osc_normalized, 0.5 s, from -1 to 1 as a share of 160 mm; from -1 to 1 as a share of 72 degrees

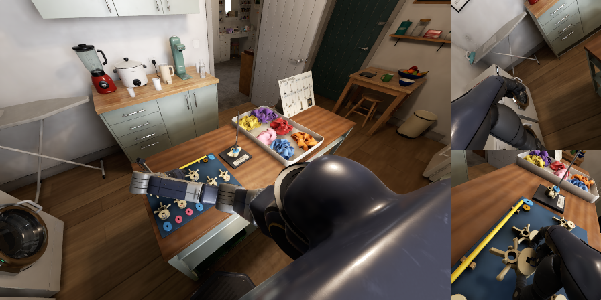R 565 -133 913, 29 1 -96, 1 -100 0, 28, tips 16 17 110, 16 77 111, 6 44 64, -9 41 57, -21 41 53. L 494 349 1273, 0 0 -100, -100 0 0, 96, tips 15 12 123, 21 -106 124, 4 -106 125, -13 -107 122, -28 -104 102. Base. Head -40 45. Camera 95 -51 1536, 54 -46 -70, -64 -76 0

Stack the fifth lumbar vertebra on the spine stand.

[-0.040, -0.478, 0.483, 0.002, 0.000, -0.006, 0.72, 0.000, 0.000, 0.000, 0.000, 0.000, 0.000, 0.000, 0.006, -0.009, -0.004, 0.015, -0.007, -0.002, 0.005, -0.011, -0.001, -0.002, 0.001, 0.000, 0.000, 0.000, -1.00, 0.000, 0.000, 0.000, 0.000, 0.000, 0.000, 0.000, 0.000, 0.000, 0.000, 0.000, 0.000, 0.000, 0.000, 0.000, 0.000, 0.000, 0.000, 0.000, 0.000]
